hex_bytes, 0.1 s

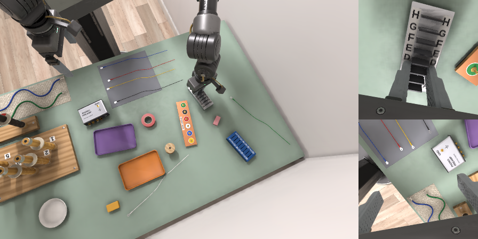R -318 503 340, 0 100 0, 8 0 -100, 110. L 113 732 338, 0 100 0, -82 0 -57, 23. Base. Camera 767, 4 96 27, 100 -4 0

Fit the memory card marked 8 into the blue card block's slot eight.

800800800800800800000801801780800800800FF9800800800
